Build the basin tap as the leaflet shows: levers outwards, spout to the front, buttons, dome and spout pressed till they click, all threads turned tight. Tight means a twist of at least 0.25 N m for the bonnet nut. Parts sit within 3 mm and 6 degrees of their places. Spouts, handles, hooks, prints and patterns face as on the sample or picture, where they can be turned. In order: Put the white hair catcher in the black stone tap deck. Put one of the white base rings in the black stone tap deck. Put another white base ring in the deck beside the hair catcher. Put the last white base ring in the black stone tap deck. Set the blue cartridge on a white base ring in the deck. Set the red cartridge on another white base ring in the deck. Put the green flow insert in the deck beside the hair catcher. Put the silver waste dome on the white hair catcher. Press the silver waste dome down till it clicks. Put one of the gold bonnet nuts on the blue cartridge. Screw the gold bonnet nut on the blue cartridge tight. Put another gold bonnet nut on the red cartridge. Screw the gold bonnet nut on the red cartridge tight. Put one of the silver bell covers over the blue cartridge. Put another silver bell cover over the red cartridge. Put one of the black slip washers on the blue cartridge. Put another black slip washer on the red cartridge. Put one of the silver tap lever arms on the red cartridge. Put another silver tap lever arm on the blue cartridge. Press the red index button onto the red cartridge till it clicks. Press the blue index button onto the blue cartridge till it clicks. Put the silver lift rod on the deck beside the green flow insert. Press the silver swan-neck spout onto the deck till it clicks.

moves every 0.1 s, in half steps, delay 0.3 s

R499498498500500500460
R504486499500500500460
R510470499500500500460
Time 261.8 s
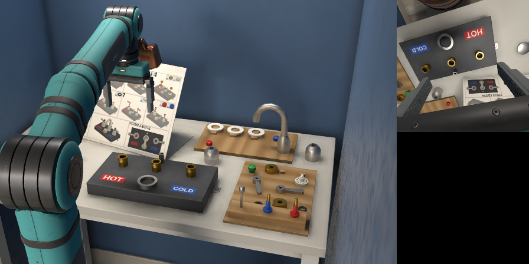C528 R455644557500600500405500531108

R535460497500500500460
R564464496500500500474
R596484496
R618508495
R631532495
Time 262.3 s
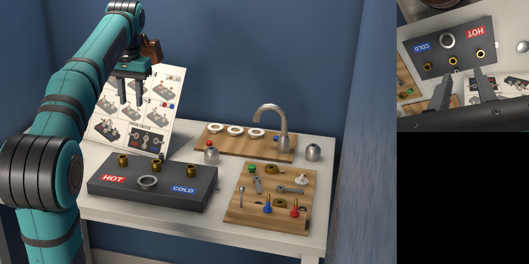C528 R461639557500600500405500531031

R633546497
R633554497
R633558497
R633560495
R633560497
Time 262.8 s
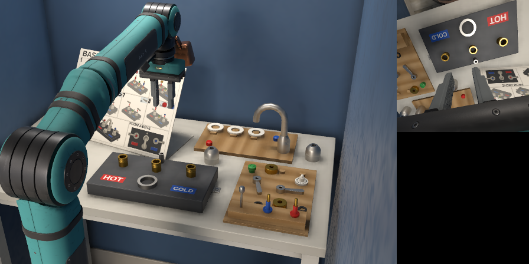C528 R483645557499600500405499531031

R632560497
R632560497
R632560497
R632560497
R632560497
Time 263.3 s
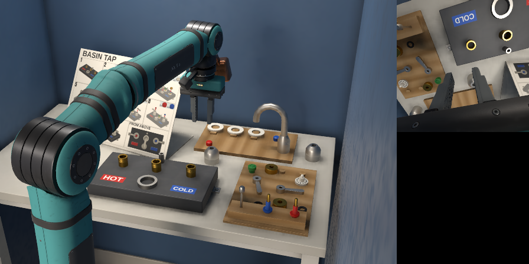C528 R509656557499600500405499531031

R631560495
R631560495
R629560496
R630560498
R630560498
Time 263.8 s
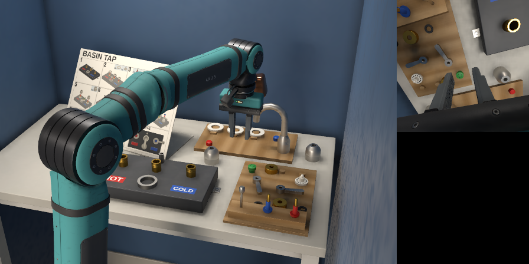C528 R535669556499600500405499531031

R627562497
R625566497
R615564496
R600564497
R577556498
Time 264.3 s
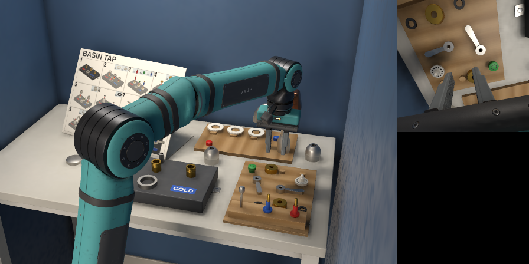C528 R563682556499600500405500531031

R552550498
R529536499
hold
hold
hold
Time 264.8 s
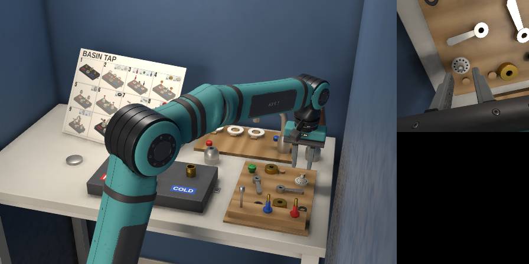C528 R576693556500600500405500531031

hold
hold
hold
R497496499
R497494497
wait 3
R497500499
R496516501
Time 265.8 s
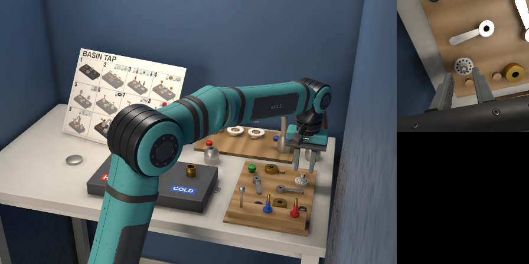C528 R576693556500600500405500531031

R495534504
R495544504
R496540501
R497526499
hold
